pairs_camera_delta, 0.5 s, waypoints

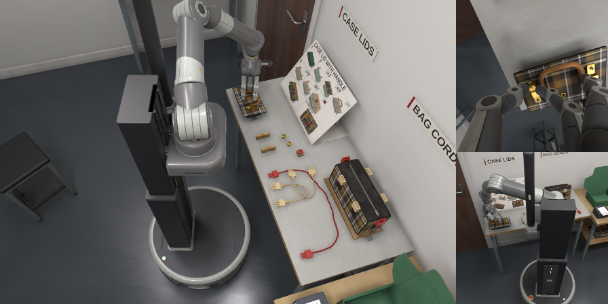R 112 -350 1733, 0 54 84, -8 84 -54, 11, tips 0 -18 176, 30 99 174, 0 17 178, -30 99 174. Base. Camera 2164, -1 -54 -84

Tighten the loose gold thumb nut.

position x=+0 y=+1 z=+1 rotation rx=+0.1 ry=+12.7 rz=+19.5 grip=-11 thumb thumb_x=+0 thumb_y=+2 thumb_z=-1 index index_x=+0 index_y=+5 index_z=-2 middle middle_x=+0 middle_y=-4 middle_z=-1 ring ring_x=+0 ring_y=+4 ring_z=-2 | base forward=+0 left=+0 turn_left=+0.0
